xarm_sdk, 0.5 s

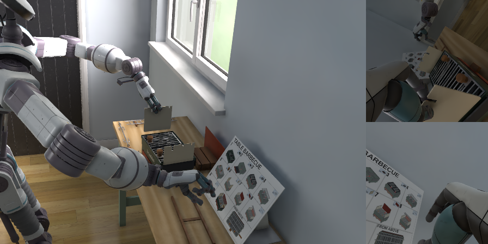R 647 -569 178, 59 -41 -70, 57 -40 72, 24, tips 21 27 153, 22 89 155, 8 54 93. L 669 70 270, 51 -9 -86, 3 100 -9, 0, tips 21 -49 153, 30 -66 155, 6 -68 154. Base. Camera 43 -1601 1053, 38 82 -43, 92 -39 7
right.set_servo_cartesian([646.8, -569.0, 177.9, 134.3, 0.1, 55.1])
right.set_gripper_position(171)
right.move_thumb(20.6, 27.2, 152.8)
right.move_index(22.0, 89.3, 154.5)
right.move_middle(8.4, 53.8, 92.6)
left.set_servo_cartesian([668.8, 69.6, 269.7, -174.1, 30.5, -178.6])
left.set_gripper_position(0)
left.move_thumb(21.3, -49.3, 152.8)
left.move_index(29.6, -66.3, 154.8)
left.move_middle(6.4, -67.8, 154.2)
base.move(0.0, 0.0, 0.0)

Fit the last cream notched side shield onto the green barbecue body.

right.set_servo_cartesian([646.8, -569.2, 178.1, 134.3, 0.1, 55.1])
right.set_gripper_position(169)
right.move_thumb(20.1, 26.7, 152.8)
right.move_index(21.5, 89.1, 154.5)
right.move_middle(8.1, 54.6, 92.4)
left.set_servo_cartesian([667.4, 68.3, 258.7, -173.6, 30.7, -177.8])
left.move_thumb(24.2, -73.8, 142.4)
left.move_index(28.9, -50.6, 148.1)
left.move_middle(6.7, -61.4, 151.0)
base.move(0.2, 0.0, 0.0)
